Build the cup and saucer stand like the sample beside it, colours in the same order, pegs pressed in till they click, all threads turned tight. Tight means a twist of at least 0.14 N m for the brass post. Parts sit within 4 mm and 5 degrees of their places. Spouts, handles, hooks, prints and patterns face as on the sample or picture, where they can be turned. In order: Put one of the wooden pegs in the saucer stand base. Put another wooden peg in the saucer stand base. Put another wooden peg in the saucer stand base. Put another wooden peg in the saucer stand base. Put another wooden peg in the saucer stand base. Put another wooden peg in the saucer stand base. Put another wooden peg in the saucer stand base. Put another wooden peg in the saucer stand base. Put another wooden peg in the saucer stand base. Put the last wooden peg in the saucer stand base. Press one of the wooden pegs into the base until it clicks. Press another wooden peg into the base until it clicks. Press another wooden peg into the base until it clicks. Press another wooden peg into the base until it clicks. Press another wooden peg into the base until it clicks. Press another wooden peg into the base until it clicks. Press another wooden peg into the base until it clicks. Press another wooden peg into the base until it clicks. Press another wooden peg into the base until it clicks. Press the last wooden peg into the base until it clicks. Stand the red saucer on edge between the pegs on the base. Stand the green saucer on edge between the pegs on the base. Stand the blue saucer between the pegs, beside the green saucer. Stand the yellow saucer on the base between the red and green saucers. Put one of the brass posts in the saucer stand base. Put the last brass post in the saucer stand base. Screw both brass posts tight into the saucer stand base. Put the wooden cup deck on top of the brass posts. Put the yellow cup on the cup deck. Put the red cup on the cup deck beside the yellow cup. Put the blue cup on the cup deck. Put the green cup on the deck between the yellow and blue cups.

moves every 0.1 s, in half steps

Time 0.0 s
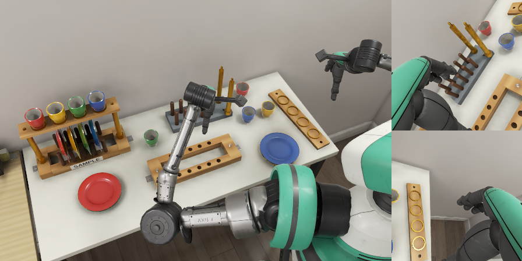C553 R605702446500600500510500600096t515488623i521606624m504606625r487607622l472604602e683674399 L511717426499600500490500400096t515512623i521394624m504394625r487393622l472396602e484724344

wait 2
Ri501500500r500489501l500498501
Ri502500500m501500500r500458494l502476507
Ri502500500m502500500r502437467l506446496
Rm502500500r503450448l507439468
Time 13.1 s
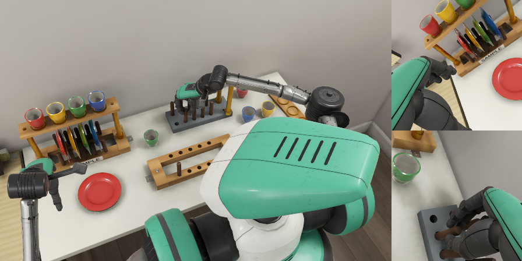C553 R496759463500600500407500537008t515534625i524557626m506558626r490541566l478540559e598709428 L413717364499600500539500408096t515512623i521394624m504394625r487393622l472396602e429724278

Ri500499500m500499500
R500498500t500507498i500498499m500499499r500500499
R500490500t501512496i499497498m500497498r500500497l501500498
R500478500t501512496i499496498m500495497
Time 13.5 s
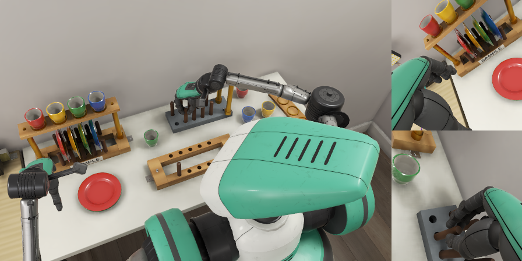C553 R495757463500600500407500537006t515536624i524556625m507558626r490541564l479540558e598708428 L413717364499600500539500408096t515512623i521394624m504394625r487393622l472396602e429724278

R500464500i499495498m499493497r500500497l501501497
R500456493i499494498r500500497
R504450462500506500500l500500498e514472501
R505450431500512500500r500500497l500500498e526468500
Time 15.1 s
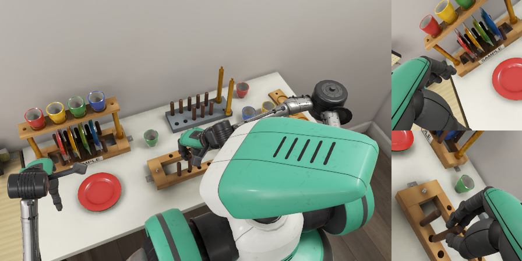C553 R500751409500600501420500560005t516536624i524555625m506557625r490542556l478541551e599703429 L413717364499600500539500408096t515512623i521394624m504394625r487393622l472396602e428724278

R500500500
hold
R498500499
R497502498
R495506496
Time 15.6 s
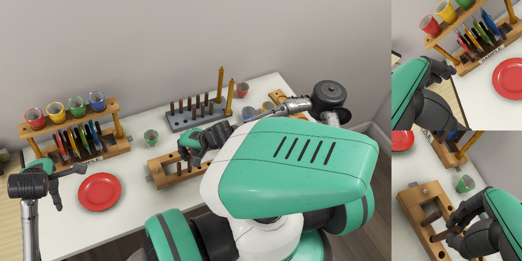C553 R499751409500600500420500560005t516536624i524555625m506557625r490542556l478541551e598703429 L413717364499600500539500408096t515512623i521394624m504394625r487393622l472396602e428724278

R497508498
R498506499
R500508500
R500510500
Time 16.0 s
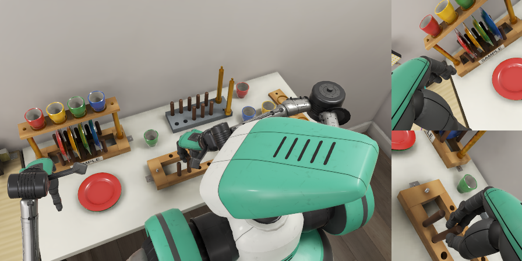C553 R499753408500600500420500560005t516536624i524555625m506557625r490542556l478541551e598704429 L413717364499600500539500408096t515512623i521394624m504394625r487393622l472396602e428724278

R503514500
R502514497t500509497i498495498r499501499
R502516497
R502520497
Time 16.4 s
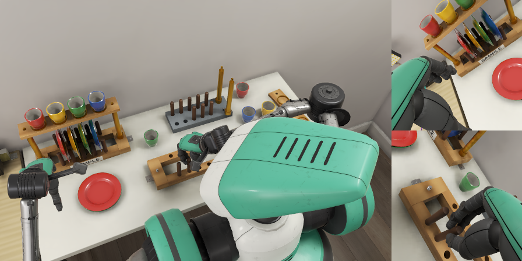C553 R499756408500600501420500560005t515536624i523555625m506557625r490543556l478542551e598705429 L413717363499600500539500408096t515512623i521394624m504394625r487393622l472396602e428724278

R503516500
hold
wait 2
Lr500502500
Li501500500m501500500r500520501l501508504
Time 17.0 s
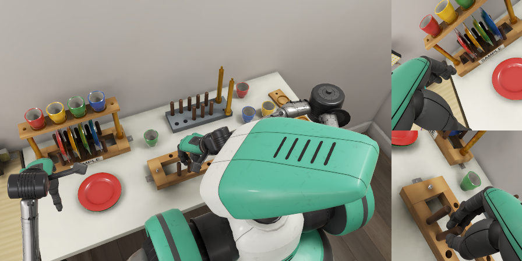C553 R499757408500600501420499560005t515536624i523554625m506557625r489543556l478542551e598706428 L413717363499600500539500408096t515512623i521394624m504394625r487394622l472396602e428724278

Li502500500r501552487l503537506
Li502500500m502500500r502562457l507561486
Lr502541447l506553460
Ll505526456
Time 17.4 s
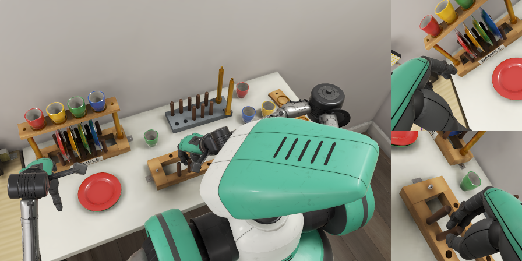C553 R499757408500600501420499560005t515536624i523554625m506557625r489543556l478542551e598706428 L413717363499600500539500408096t515512623i523394624m506394625r489460575l479461579e428724278

Lr501501488l500504474
Lr500500498l500500492
Lr500500498
Lr500500498l501500498e499512512
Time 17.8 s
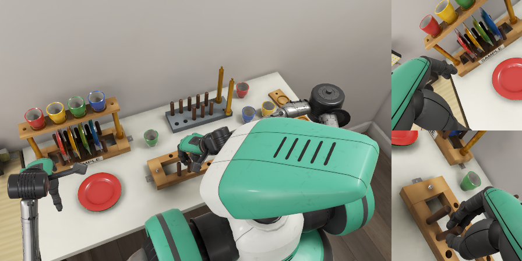C553 R499757408500600501420499560005t515536624i523554625m506557625r489543556l478542551e598706428 L413717363499600500539500408096t515512623i523394624m506394625r490460568l479462563e428724278

Lr500500498e498526526
Lr500500498e497532533
Ll500500498e499532534
Rt499510497i500496499 Le499532537
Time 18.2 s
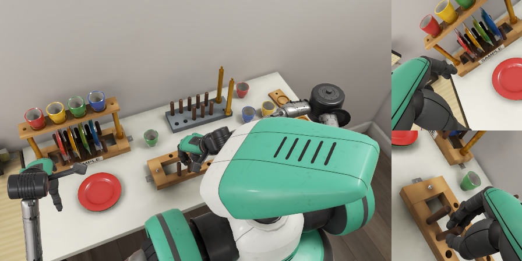C553 R499757408500600501420499560005t515536624i523554625m506557625r489543556l478542551e598706428 L413717363499600500540500408096t515512623i523394624m506394625r490460567l479461561e428730284

Le498532542
Le500534546
Ll500499499e502534550
L499498502e503528548
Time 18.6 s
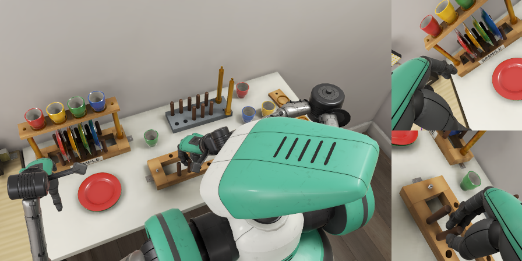C553 R499757408500600501420499560005t515536624i524554625m506557625r489543556l478542551e598706428 L413717363499600500539501408096t515512623i523394624m506394625r490460566l479461560e428737294

Le502516530
hold
hold
R500502500t500507498i499498499m500496498 L525506527500498500500t500496501i500507501m500504500e493478477
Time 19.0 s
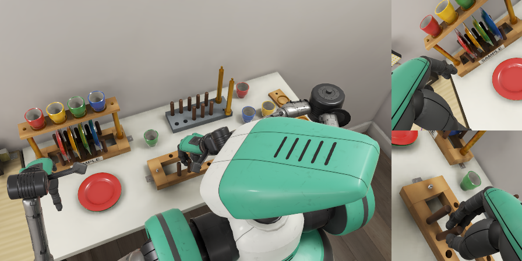C553 R499757408500600501420499560005t515536624i524554625m506557625r489543556l478542551e598706428 L413717364499600500540500408096t515512623i523395624m506394625r490460566l479461559e428739297

R500500500t500502500i500499500m500499500 L548514555500496500500t500491501i500513501m500509500e483460469
R500492500t500499500i500501500m500501500 L565520573500496500500t500489501i501514501m500512500e478452483
R502480501t500499500i500501500m500501500 L570520579500494500500t500487500i501512500m500512500
R500458500t500498500i500502500m500502500 L573518582t500488500i500511500m500512500
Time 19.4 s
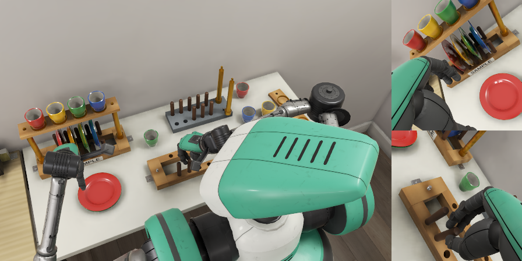C553 R499755408500600500420500560008t515534624i524555625m505558625r489543556l478542551e598705428 L424720377499600499542500409077t515500624i524410626m506406625r490460566l479461559e424729294

R502446501t500498500i500503500m500502500e502468501 L571520578501496498500t500487500i500511500m500512500
R512454507t500493500i500510500m500507500r500499502l500500501 L558516560502494497500t500487500i500511500m500512500
R523468516i500510500m500507500r501497503l500500503 L540512543t500488500i500512500m500512500e485440519
R528478519i500508500m501506500r500499505l500499503 L533510536503496500500t500490500i500512500m500512500
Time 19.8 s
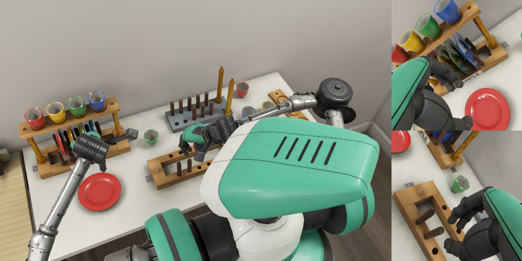C553 R503745410500600501420500560023t515527624i524565625m506565625r490541558l478541553e601700428 L437724391499600499546500411042t515483624i524427626m506423625r490460566l479461559e418710296

R528478519r500499503l501498505 L532508537t500491500i500506500m500511500
R539482528r500501505l501499503 L539512545501498498500t500492500i500504500m500505500
R560486544r500499505 L552514563501496498500t500497500m500504500
R578492555l500500502 L568518575500494500500t500501500m500501500e516542626
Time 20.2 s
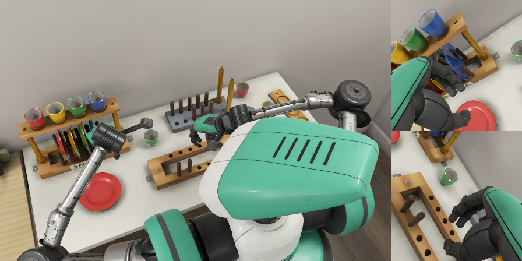C553 R512742417500600501420500560026t515526624i524567625m506567625r490541564l478540557e613699425 L446727402500600500548500412028t515475624i524432626m506432625r490460566l479461559e418720314

R588496560r500500502 L575518580499494502500t500495499i500504499m500504499r500500499l500500499e525528625
R588498560r500500501 L573520579502494501500t500498500i500500499m500501500r500499500l501500500e531520610
R584500558r500500501l501500501 L570520579502494501500i500499500r500500501
R583502559 L569520578500494500500r500500501l500500501
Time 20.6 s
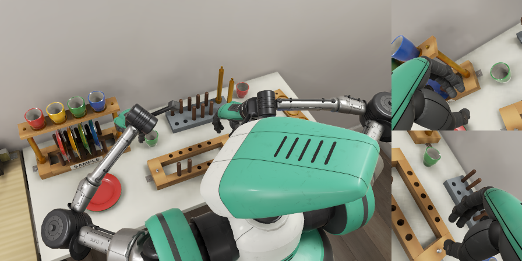C553 R530742430500600500420500560026t515526624i524567625m506567625r490540566l478540558e634700415 L461731419499600499552500415025t515473624i524433625m506433625r490460566l479461559e425725339

R583502559 L570520579500494500500
R585500560l500499501 L570522579503494500500e549496581
R586500559 L570520579503494500500e549490573
R586500559 L569520578
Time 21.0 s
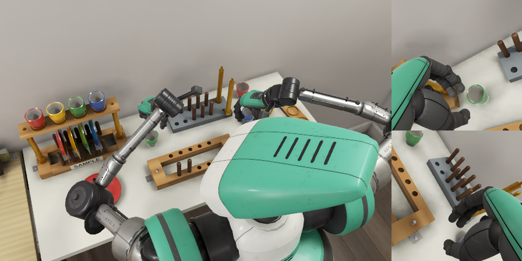C553 R548742442500600500420500560026t515526624i524567625m506567625r490540566l478539559e647700402 L476735436500600499556500417026t515474624i524432625m506433625r490460567l478461560e436724357

R584500558 L570520579501494498500
R582500558 L570522579501494498500
R580502557 L570522579501494498500
R572500551 L569526578503494500500e565470553
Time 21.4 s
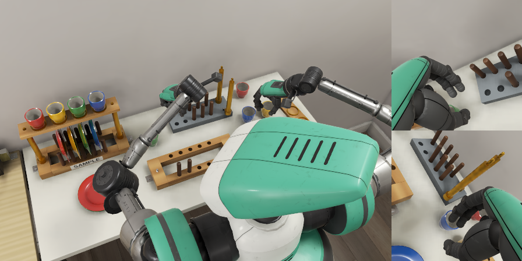C553 R565743455500600500420500560026t515526624i524567625m506567625r490540566l478539559e654700393 L491740452500600499559499419026t515474624i524432625m506433625r490460567l478461560e451723371

R559500541 L567532577503494500500e566466548
R542500527 L557538567501494498500e566480538
R520500513 L544550551501496498500
L526544532
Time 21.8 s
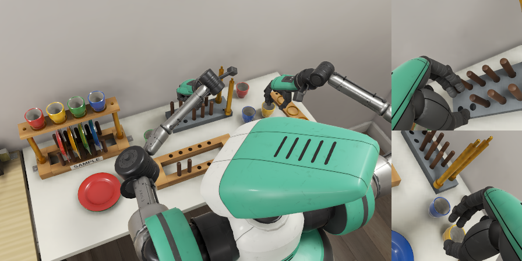C553 R573743460500600500420500560026t515526624i524567625m506567625r490540566l478539559e655700390 L502749465499600499562500421026t515474624i524432625m506433625r490460567l478461560e465718379

L509526512
R497500498 L499508502
hold
hold
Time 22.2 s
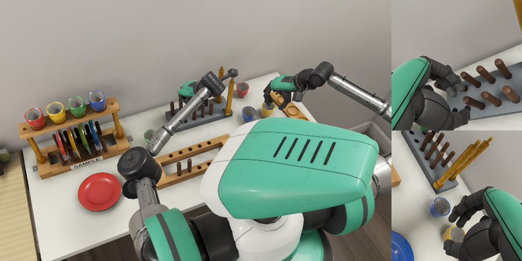C553 R572743459500600500420500560026t515526624i524567625m506567625r490540566l478539559e655700390 L502751466500600500562500421026t515474624i524432625m506433625r490460567l478461560e466720380

L500500500
hold
hold
L500498500
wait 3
L502518501t500495500i500505500m500505500
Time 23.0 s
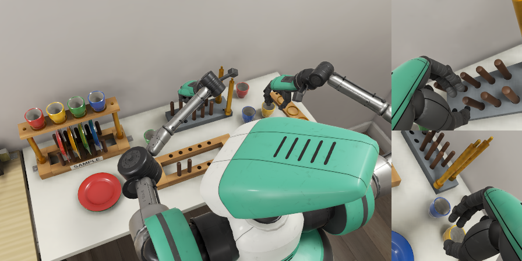C553 R572743460500600500420500560026t515526624i524567625m506567625r490540566l478539559e655700390 L502751466500600500562500421026t515474624i524433625m506433625r490460567l478461560e466720380

L502534504
L502536504t500495500i500506500m500505500
L502528501t500495500i500506500m500505500
L500516500t500496500i500506500m500505500
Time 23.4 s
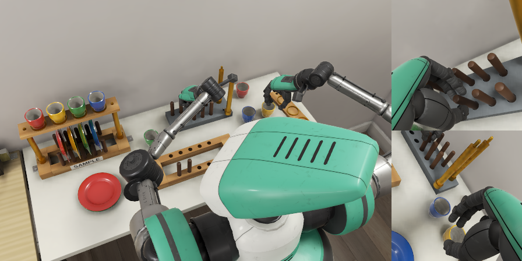C553 R572743460500600500420500560026t515526624i524567625m506567625r490540566l478539559e655700390 L503758467500600500562500421012t515467625i524440626m506440626r490460567l478461560e467722379

Lt500496500i500506500m500505500
Lt500495500i500506500m500505500
Lt500499500i500502500m500501500
Lt500495498i499502498m500502498r500500499l501500499
